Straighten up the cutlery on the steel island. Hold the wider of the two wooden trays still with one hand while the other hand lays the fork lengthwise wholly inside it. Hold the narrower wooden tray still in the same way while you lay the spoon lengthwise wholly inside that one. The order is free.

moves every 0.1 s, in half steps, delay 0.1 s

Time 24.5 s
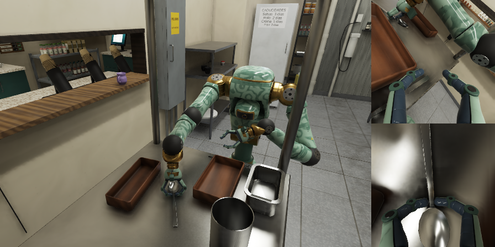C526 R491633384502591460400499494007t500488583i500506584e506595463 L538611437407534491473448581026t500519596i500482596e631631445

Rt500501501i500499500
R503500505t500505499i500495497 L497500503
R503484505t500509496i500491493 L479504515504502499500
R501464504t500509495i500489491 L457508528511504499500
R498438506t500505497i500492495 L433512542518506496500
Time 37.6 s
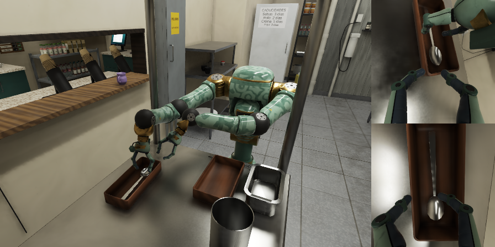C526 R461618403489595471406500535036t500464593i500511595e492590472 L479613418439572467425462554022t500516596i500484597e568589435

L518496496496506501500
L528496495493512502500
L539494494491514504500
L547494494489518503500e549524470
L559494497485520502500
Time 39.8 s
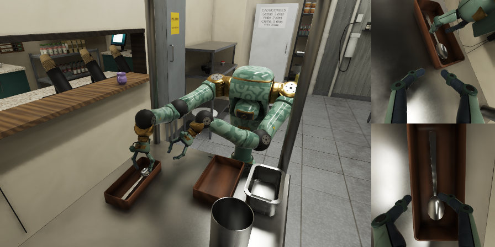C526 R462618403489595471406500535036t500464593i500511595e492590472 L488612417433568469435466568022t500516596i500484597e574609440

L493506513502508501500
L481514526503516503500e497490495
L471522540507524504500e496484491
L468528552507532506500e496484493
L473526563506536508500e499494498
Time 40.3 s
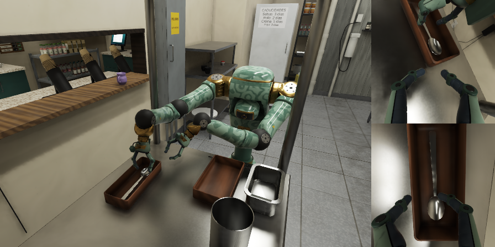C526 R462618403489595471406500535036t500464593i500511595e492590472 L483616423429568481445463575022t500516596i500484597e573607439

L484522570505536512500e503510505
L499514576504534516500
L509508575503530519500
L510502548501518513500
hold
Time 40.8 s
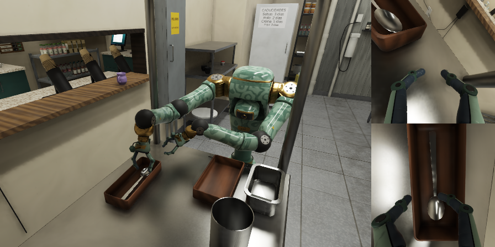C526 R462618403489595471406500535036t500464593i500511595e492590472 L480621442419558506474455585022t500516596i500484597e576613440

L503498503
R503498503
hold
hold
hold
L502498501
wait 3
Rt500502499i500504489 L515496521500506508500
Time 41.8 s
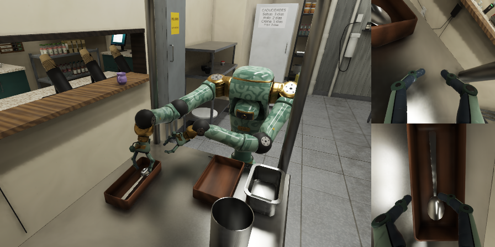C526 R462618403489595471406500535036t500464593i500511595e492590472 L480621442419558507475455586022t500516596i500484597e576613440

Rt500506495 L528494543498512514500
Rt500508491 L542490561496518522500
L556488570493520527500
Rt500504495 L577484560487516528500
R508498502500498500500t500508498i500501500 L594484537479510524500
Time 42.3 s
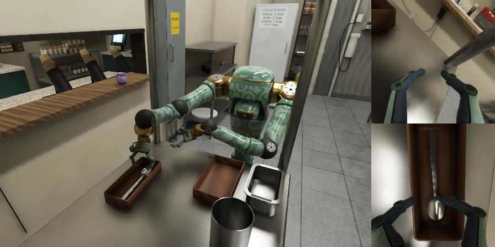C526 R462618403489595471406500535031t500472586i500515585e492590472 L488619454412546515492455589022t500516596i500484597e585621441

R527498493498492499500t500511500 L599486499471500517500e589530492
R551498480496484499500 L599488468468488510500e588516488
R577500468494474498500t500505500 L595488446471478501500e585506485
R595502461492466498500 L591490437476474496500
R602502457492464498500 L587492438486470490500
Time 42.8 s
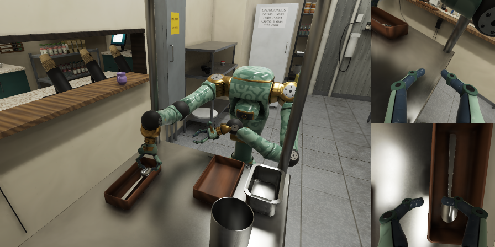C526 R474618397495594467402502520021t500483585i500515585e496593470 L515616450407537498490480597022t500516596i500484597e612627438

R604500457493462496500 L579494442493466486500
R603496469490462497500 L568496445502464484500
R601494485490462497500 L558496451506466483500
R595492508488464497500e514536504 L550496459511468482500
R587486529488464499500e504546518 L547498463513468483500
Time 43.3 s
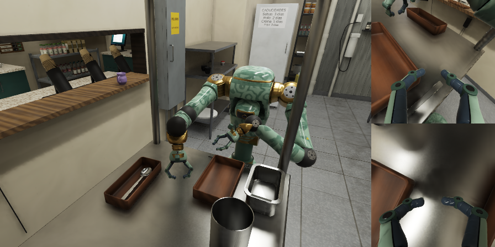C526 R501618389510591460401504485021t500484584i500515585e502598467 L534615434418550471459485590022t500516596i500484597e622625436

R581482554485464500500 L545498462515468483500
R575480576485464500500 L543498462515468483500
R565482585485464500500 L543496464515468483500
R554490586488464499500 L543498464513468483500
R542498583490464497500e485536548 L543498464513470483500e507476481
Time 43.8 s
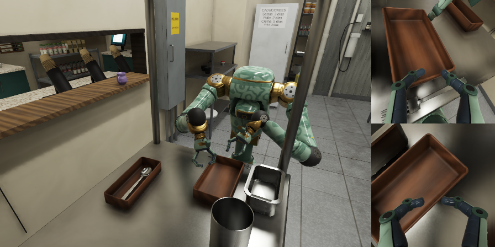C526 R521614405524586454411500454021t500484584i500515585e497610479 L546615423438566457432482571022t500516596i500484597e624622433

R533506579493462496500 L540498465512472485500e512466476
R526512575493462494500 L532498471509476488500e512468478
R521516572495462495500 L522498481508482492500e508476484
R515520568495462495500 L512498493e505484489
R510524565497462495500 L505500497501498498500e504488493
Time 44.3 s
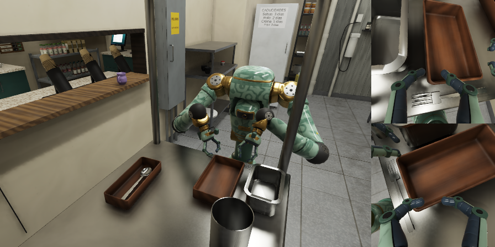C526 R528616425542581460432499426021t500484584i500515585e493618493 L555615415456576453417484553022t500516596i500484597e627615428

R507524560497464495500 L502500501e501492496
R507520553499466496500 Le501496498
R506516541499474496500 L501498502500500500500
R505510528499484498500
hold
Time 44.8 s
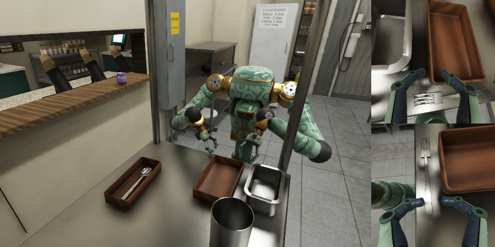C526 R530622439555579473456500410021t500484584i500515585e491621503 L555615415456576452417485553022t500516596i500484597e627614427

R501500504500498500500
hold
hold
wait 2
L501500504
R499500502 L499500504
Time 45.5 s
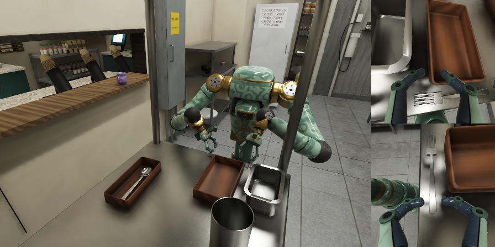C526 R530622440556579474458500409021t500484584i500515585e491621503 L555615415456576452417485553022t500516596i500484597e627614427

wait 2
L501498502
hold
R499508502 L502506501
R499526504500504500500 L501520496
R500534506 L501530496
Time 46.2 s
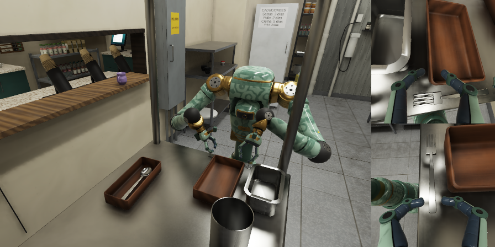C526 R530624440556579473458500409021t500484584i500515585e491622505 L555616415456576453417485553022t500516596i500484597e628615428

R500530506 L501530498
R501526504500502500500 L500526500
R501524502 L500522500
R501518502 L501516502
L501508502
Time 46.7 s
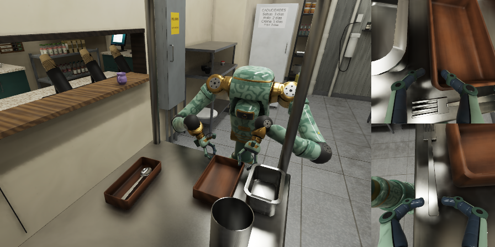C526 R530631440555578472456500410021t500484584i500515585e492623508 L554623414456576453417485553022t500516596i500484597e630617430

hold
R500502500i500497499
Rt500503499i500493497
Rt500506497i500488494
Rt500509496i500487493
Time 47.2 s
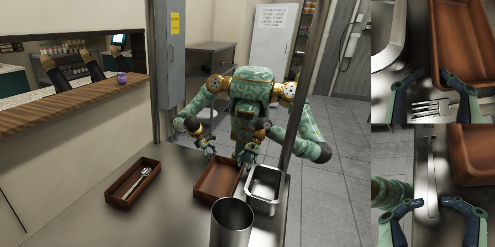C526 R530632440555579472456500410016t500485583i500512583e492624509 L554624414456576452417485553022t500516596i500484597e630617431

Rt500508497i500490495
Rt500505500i500495500
Rt500505499i500494498
Rt500506498i500492497
R502502501t500506497i500490494
hold
Rt500508497i500488494
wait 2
R487496509t500510495i500485491 Lt500496500i500506500
R469492517t500511494i500485489
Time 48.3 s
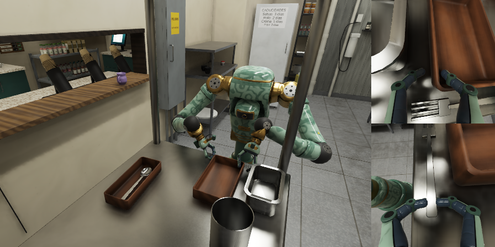C526 R530632440555578472455500410009t500488583i500508583e492624509 L554624414456576452417485553022t500516596i500484597e630617431

R455492523t500512493i500483488 L501498502t500496500
R447496528t500509495i500487491 Lt500496500i500506499
R447498528t500505498i500491495 Lt500496500i500506499
R452498525501498502500 Lt500496500i500505500
R461502521i500491494 Li500505500
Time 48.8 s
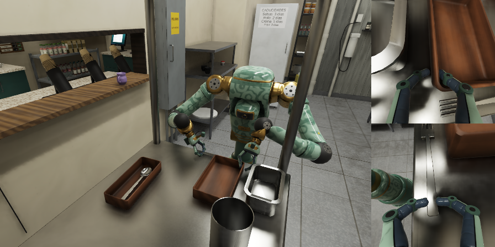C526 R517631446555579472456500410009t500489584i500508584e486618518 L554624414456576452417485553007t500510596i500492596e631617431

R473504516500500500500 Lt500501500i500504500
R487502509 Lt500499500
Lt500491496i500512493
Lt500483491i500522485
Lt500479487i500527478
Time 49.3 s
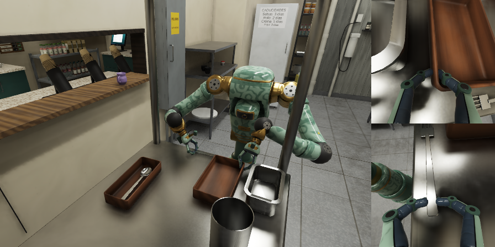C526 R512632449555579473456500410009t500489584i500508584e485617521 L554624414456576452417485553002t500509596i500496597e631617431

Rt500504498i500493496
Rt500501500i500497499
Rt500499500i500501500 Li500525480
Rt500497500i500503500
Rt500495500i500505500
hold
Rt500496500
Rt500497500
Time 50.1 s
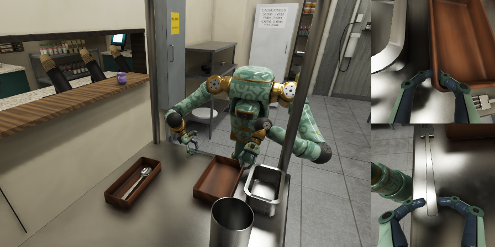C526 R512632449555579473456500410017t500485584i500512584e485617521 L554624414456576452417485553000t500507596i500497595e631617431

hold
hold
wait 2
R504496501t500501501
R518484494499500502500t500501500
R535474484501500502500t500502500i500502500
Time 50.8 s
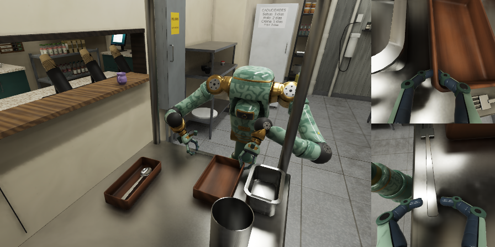C526 R513631448555579473456500410020t500482584i500514584e485617520 L554624414456576452417485553000t500507596i500497595e631617431

R559480474503500505500
R575492468504498509500e525522434
R567504474504498509500
R548510482
R529518491
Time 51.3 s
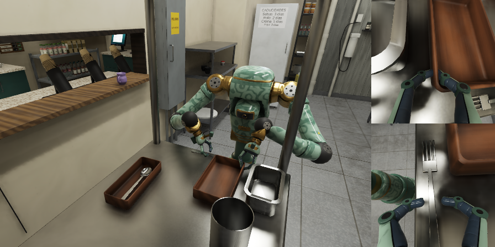C526 R528630441551583476457500410021t500484584i500515584e490621507 L554624414456576452417485553000t500507596i500497595e631617431

R516520496
R506514500
hold
R501504502t500500501i500501501
Rt500500502
Rt500504502i500496502
R499502502i500496501 Lt500480487i500525481
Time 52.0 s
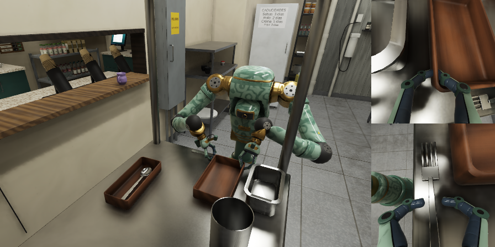C526 R530632441551583476457500410021t500484583i500516584e492622506 L554624414456576452417485553000t500507596i500497595e631617431

R499502502t500504501
R499502502i500495501
R499500502t500502501
Rt500502501i500496501
Rt500503500i500495500
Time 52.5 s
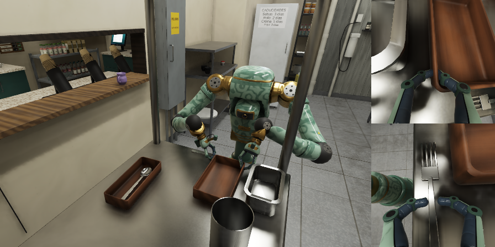C526 R530632440551583476457500410010t500489584i500510585e492622506 L554624414456576452417485553000t500507596i500497596e631617431

Rt500503500i500495500
R499500504t500503500i500495500
Rt500500499i500497498
Rt500504497i500492495
Rt500507494i500488490
Rt500505497i500492495
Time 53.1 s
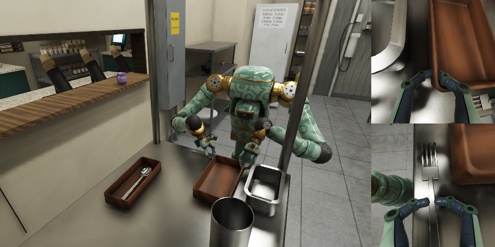C526 R530632441551583476457500410004t500491583i500506584e491622507 L554624414456576452417485553000t500507596i500497596e631617431

R501500502t500503499i500496498
Rt500502499
hold
hold
R499482502
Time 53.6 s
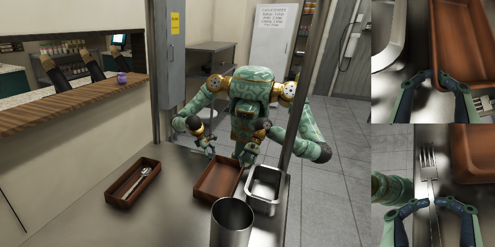C526 R530632441551583476457500410004t500491583i500506584e491622507 L554624414456576452417485553000t500507596i500497596e631617431

R499462502500502500500
R495438505499506502500t500504499i500494497
R493424504500514500500
R497428495501524498500
R502444484501534498500
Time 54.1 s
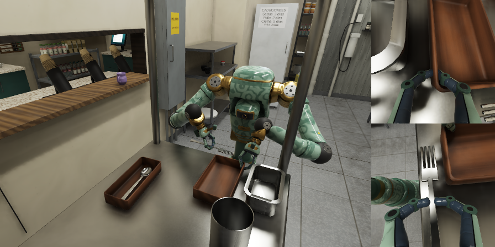C526 R528617440548583471447500415004t500491584i500506584e488617502 L554624414456576452417485553000t500507596i500497596e631617431

R507462475499538498500
R510478471499538498500e514502471 Li500524482
R511484472499538496500e518506470
R512486470499538498500
R510488470499538498500
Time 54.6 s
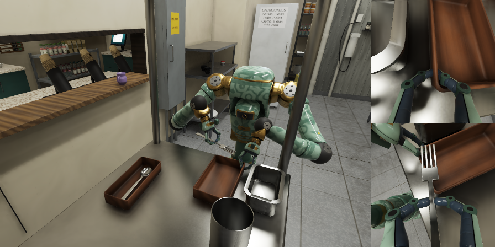C526 R530611433538582457424502436004t500491584i500506585e490616495 L554625414456576452417485553000t500507596i500497596e631617431

R510490470499540498500
R509490467501540498500
R507494465500538500500
R505498464500538500500e511486468
R503500464500538500500e508482469
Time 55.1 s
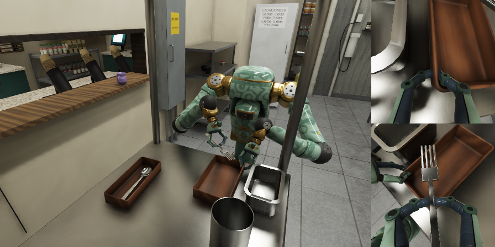C526 R532609422520581445405503470004t500491584i500506585e495615485 L555624414456576452417485553000t500507596i500497596e631617431

R501502463502538501500e511482468
R502504461502538501500e506476469
R500508459501540502500e500466469
R500510459501540502500e502462468
R499512458501538502500e511468466
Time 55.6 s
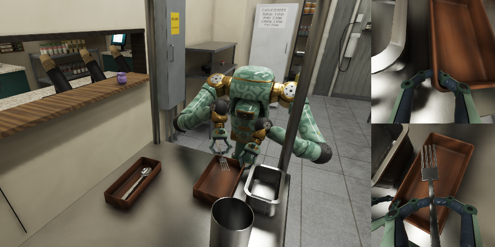C526 R531612411498582443400502506004t500491584i500506585e496607477 L554624414456576452417485553000t500507596i500497596e631617431

R497512458502538501500e515470465
R498510460502536501500e517470465
R499508465501532502500e519470468
R498506475501524502500e517476474
R500504485502516501500e510484484
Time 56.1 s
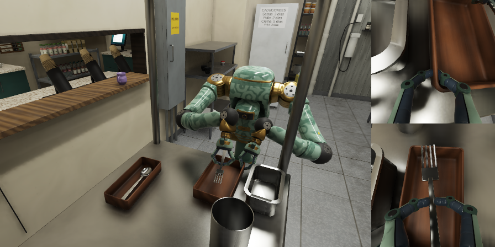C526 R530615401480583448407500536004t500491584i500506585e501600469 L555624414456576452417485553000t500507596i500497596e631617431

R499500496500508500500
R500498500
hold
hold
hold
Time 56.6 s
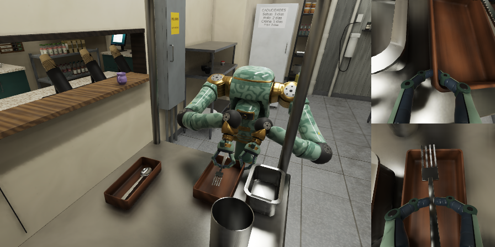C526 R530615399478583449408500539004t500491584i500506585e501599468 L555624414456576452417485553000t500507596i500497596e631617431

hold
R499498504
R497498503 Lt500479486i500524483
hold
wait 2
R499518504500506500500e498498501
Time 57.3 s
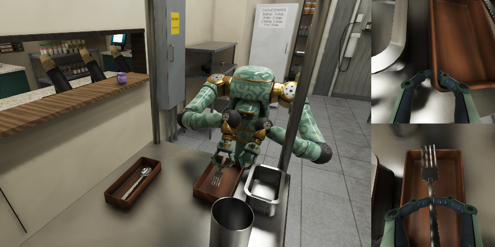C526 R530615399478583449408500539004t500491584i500506585e501599468 L555624414456576452417485553000t500507595i500497596e631617431

R497536503500510500500e497500503
R497544503500510500500e499508504
R499546504
R499542502
R499536502
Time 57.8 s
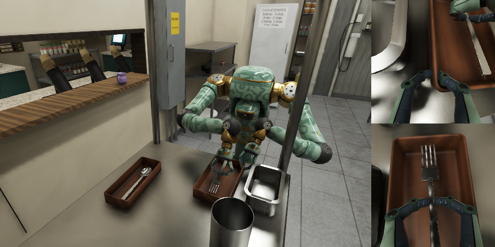C526 R529624400475583450410500544004t500491584i500506585e501601469 L555624414456576452417485553000t500507595i500496596e631617431

R499528504
R499520504
R501510502
R501502502
hold
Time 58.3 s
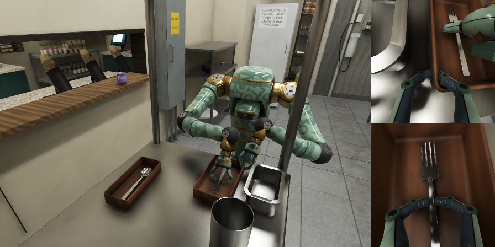C526 R529631400475583450410500544004t500491584i500506585e501604470 L555624414456576452417485553000t500507595i500496596e631617431

hold
Rt500502499i500497499
Rt500501500i500499500
Rt500498500i500502500
Rt500495500i500504500
Ri500504500
hold
Rt500498500i500503500
Rt500498500
Ri500502500
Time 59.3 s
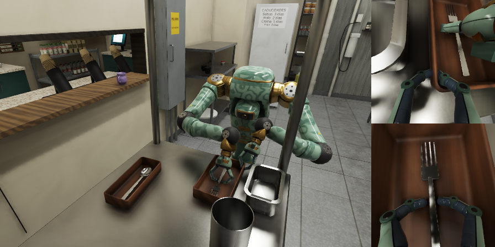C526 R530631400475583450410500544015t500486584i500511584e501604470 L555624414456576452417485553000t500507595i500496596e631617431

Ri500501500
Rt500500501
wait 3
R499488502
R499470502
R499452502t500502500i500501500
R499436504t500501500
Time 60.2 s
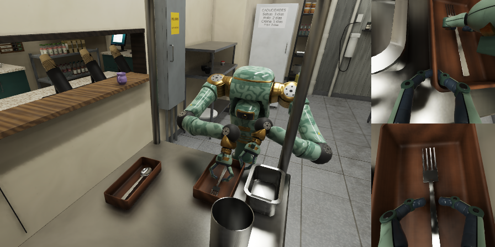C526 R529625399475583450410500544015t500486584i500512584e501601469 L555624414456576452417485553000t500507595i500496596e631617431

R499434504
R501444502
R501464502
hold
hold
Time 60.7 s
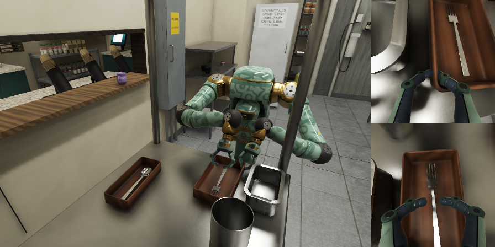C526 R530614400475583450410500544015t500487584i500513584e500596467 L555624414456576452417485553000t500507595i500496596e631617431

R499498502
hold
R497492503t500488500i500512500 Lt500489494i500514492
R495482505t500486500i500515500 Lt500499500i500501500
R489470503i500513500 Lt500502500i500498500
R484458504 Lt500504500i500496500
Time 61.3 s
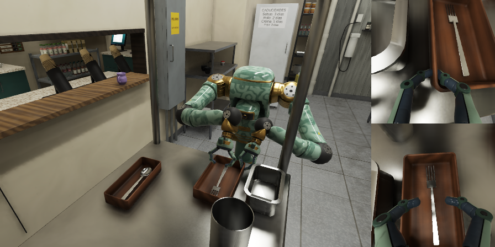C526 R528611400475583450410500544039t500475585i500524585e500594467 L555624414456576452417485553003t500508596i500495597e631617431

R482448504499500498500 L499486502t500511500i500488500
R481444503499498498500t500499500 L501464504t500512500i500485500
R481446503e487460501 L503440511t500507500i500489500
R484454504 L508422519502502501500t500502500i500495500e482450464
R488466505 L510410525504502501500e490424452
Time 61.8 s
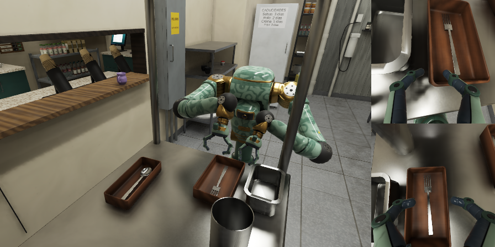C526 R524598400477583450410501543044t500472584i500527585e497587467 L555616415456576453417485553027t500519596i500482596e628615428

R493476504 L514406533504500501500e492408452
R495484503 L514418533504500501500e495412464
L510438525504500501500e496430476
L506462516e499458487
Le501482496
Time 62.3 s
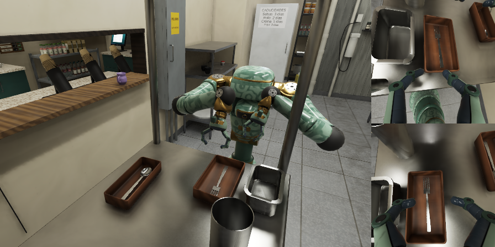C526 R522594400477583450410501543044t500472584i500527585e496583467 L558595422455577456417482553026t500519596i500482597e626592417

hold
hold
L499498502
hold
hold
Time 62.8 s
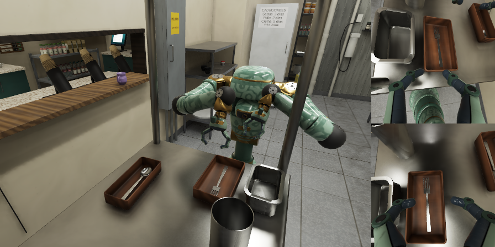C526 R522594400477583450410501543044t500472584i500527585e496583467 L558594422455577456417482553026t500519596i500482597e627592417

L499498504
hold
L499498502
